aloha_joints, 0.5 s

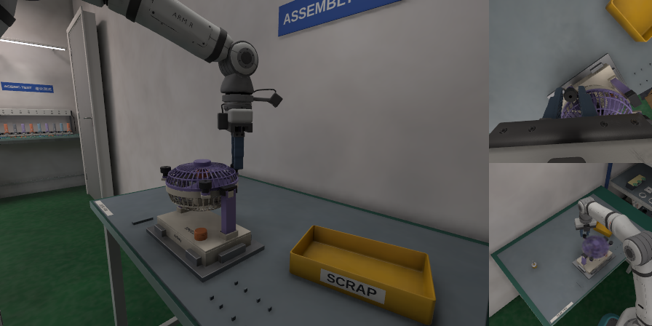R joints 30 27 86 0 68 18, 557 -282 167, -1 0 -100, -73 -68 0, 25. Torso joints 372. Base. Camera 98 -593 275, 83 53 -19, 54 -84 1
[0.515, 0.477, 1.493, -0.002, 1.180, 0.306, 0.23, 0.372, 0.000, 0.000, 0.000]

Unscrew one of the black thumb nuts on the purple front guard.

[0.513, 0.477, 1.496, 0.003, 1.175, -0.241, 0.10, 0.372, 0.000, 0.000, 0.000]
